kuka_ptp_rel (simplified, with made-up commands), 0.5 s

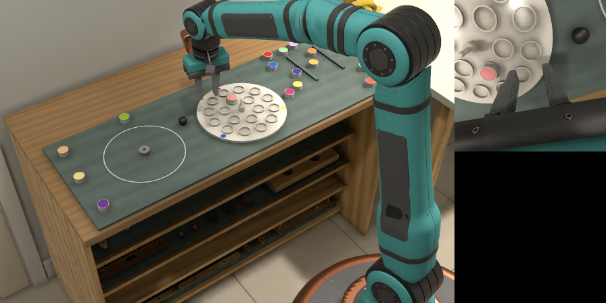R joints -22 8 104 0 67 23, 668 251 74, 0 0 -100, 0 100 0, 33. Camera -590 687 1123, 68 -26 -69, -38 -93 -2

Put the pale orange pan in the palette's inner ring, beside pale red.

PTP_REL {A1 -8.85, A2 4.92, A3 -6.55, A4 -0.10, A5 1.61, A6 8.88}
GRIP(40.3)
